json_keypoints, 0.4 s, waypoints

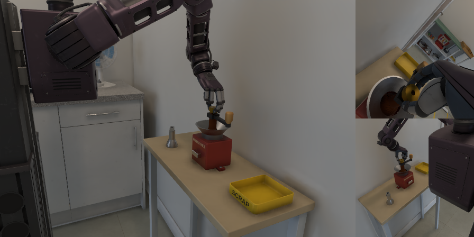R 476 -98 194, 0 0 -100, 5 -100 0, 25, tips 13 20 104, 20 58 105, 5 57 105, -8 34 55, -18 32 49. Base. Camera 42 -771 386, 40 87 -28, 91 -41 1
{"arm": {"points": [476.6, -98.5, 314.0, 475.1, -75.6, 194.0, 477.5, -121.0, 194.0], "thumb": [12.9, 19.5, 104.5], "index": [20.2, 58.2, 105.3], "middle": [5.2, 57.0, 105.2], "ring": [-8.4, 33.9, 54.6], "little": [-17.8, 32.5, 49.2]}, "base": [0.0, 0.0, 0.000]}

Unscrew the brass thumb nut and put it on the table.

{"arm": {"points": [477.0, -98.6, 313.9, 466.3, -87.7, 193.9, 486.6, -109.7, 193.8], "thumb": [14.4, 38.6, 98.8], "index": [19.2, 48.2, 102.3], "middle": [5.2, 48.5, 102.0], "ring": [-8.4, 33.8, 51.2], "little": [-16.5, 32.5, 46.6]}, "base": [-0.1, -0.1, 0.000]}
